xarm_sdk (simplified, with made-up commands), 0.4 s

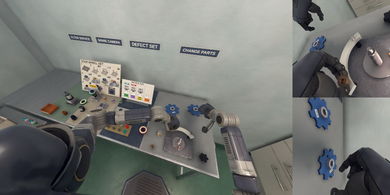R 602 -244 992, 42 -38 -82, 67 75 0, 24, tips 15 20 124, 16 73 126, 6 44 74, -10 40 66, -21 39 59. L 445 -43 951, 1 -1 -100, -58 81 -1, 16, tips 16 -32 124, 24 -63 125, 6 -64 125, -10 -40 62, -21 -40 56. Base. Camera 110 25 1575, 65 21 -73, 31 -95 0
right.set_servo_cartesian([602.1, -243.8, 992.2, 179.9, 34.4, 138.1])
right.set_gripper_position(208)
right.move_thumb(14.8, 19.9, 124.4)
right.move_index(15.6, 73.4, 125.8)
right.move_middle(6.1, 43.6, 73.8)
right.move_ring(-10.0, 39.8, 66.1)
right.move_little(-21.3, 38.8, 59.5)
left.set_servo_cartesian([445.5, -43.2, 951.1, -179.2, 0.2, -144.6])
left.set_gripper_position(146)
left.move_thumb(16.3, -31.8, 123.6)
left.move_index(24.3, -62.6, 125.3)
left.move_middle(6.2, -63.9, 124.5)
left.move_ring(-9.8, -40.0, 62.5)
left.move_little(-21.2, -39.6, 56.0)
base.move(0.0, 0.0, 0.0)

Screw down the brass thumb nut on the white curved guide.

right.set_servo_cartesian([602.2, -244.5, 992.0, 179.9, 34.4, 138.1])
right.set_gripper_position(211)
right.move_thumb(14.7, 20.1, 124.4)
right.move_index(15.4, 73.3, 125.8)
right.move_middle(6.0, 43.9, 73.7)
right.move_ring(-10.1, 39.9, 65.8)
right.move_little(-21.0, 38.9, 58.6)
left.set_servo_cartesian([447.3, -42.6, 950.9, -179.4, 0.3, -181.9])
left.set_gripper_position(12)
left.move_thumb(16.0, -48.8, 117.6)
left.move_index(22.2, -52.1, 122.0)
left.move_middle(5.8, -55.4, 121.1)
left.move_ring(-9.7, -40.0, 58.4)
left.move_little(-20.2, -40.6, 54.0)
base.move(0.1, 0.1, 0.0)
